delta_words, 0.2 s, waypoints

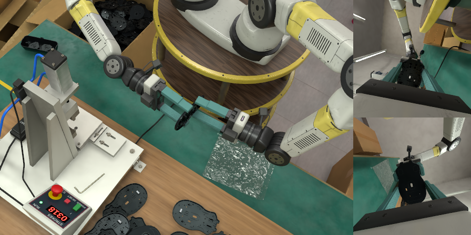R 101 971 558, 79 0 -62, 0 -100 0, 79. L 140 970 582, -88 1 48, 1 100 -1, 66. Camera 1121, 7 87 49, 100 -8 0

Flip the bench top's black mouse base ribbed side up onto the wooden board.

R right 0 tipaway 0 open 26 L right 0 tipaway 0 close 6
